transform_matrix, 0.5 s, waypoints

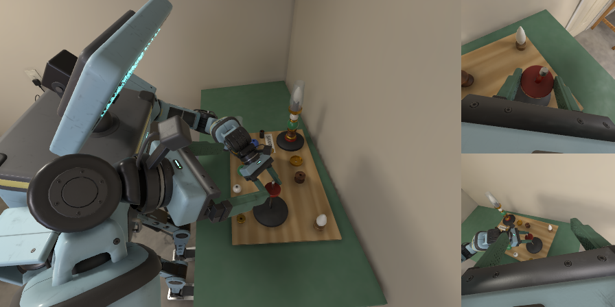R 412 -199 1322, 74 44 -50, 51 -86 0, 110. L 527 12 939, 51 -54 -67, -73 -68 0, 56. Base. Camera 419 -413 1598, -3 68 -74, 100 -4 -8
right matrix: 0.437 0.508 0.742 0.412 0.253 -0.861 0.441 -0.199 0.863 -0.005 -0.504 1.322; gripper: 0.110
left matrix: 0.462 -0.729 0.506 0.527 -0.490 -0.685 -0.540 0.012 0.740 0.001 -0.673 0.939; gripper: 0.056
base: 0.000 0.000 0.000

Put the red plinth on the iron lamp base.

right matrix: 0.437 0.508 0.743 0.412 0.252 -0.861 0.441 -0.199 0.864 -0.005 -0.504 1.322
left matrix: 0.461 -0.728 0.507 0.527 -0.489 -0.685 -0.540 0.012 0.741 0.001 -0.672 0.836; gripper: 0.051
